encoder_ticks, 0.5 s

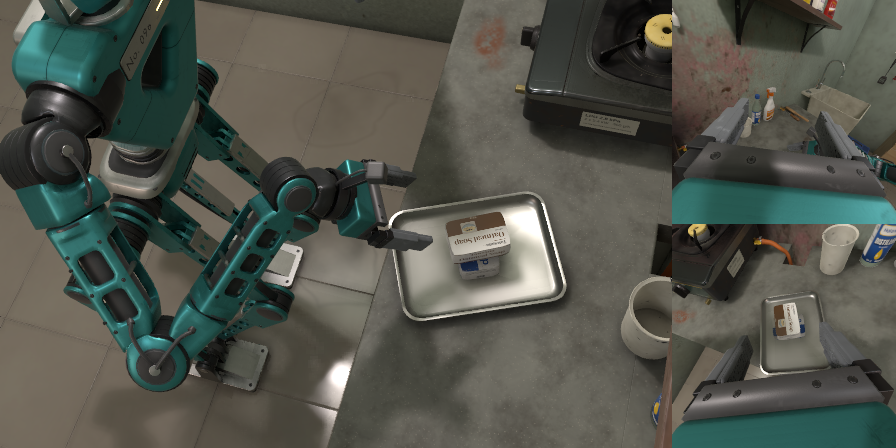R joints 35 32 -39 125 -150 79 29, 490 -88 188, 68 35 -64, 46 -89 -1, 94. L joints 56 30 -17 135 -124 73 24, 434 71 486, 69 -72 -7, -72 -69 1, 94. Torso joints 135. Camera 663 -645 1271, -22 42 -88, 95 29 -10
2445,2416,1601,3469,340,2944,2383,94,2682,2387,1859,3579,639,2878,2327,94,135

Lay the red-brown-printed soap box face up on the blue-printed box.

2451,2418,1602,3478,345,2959,2384,94,2683,2387,1859,3579,639,2878,2327,94,135
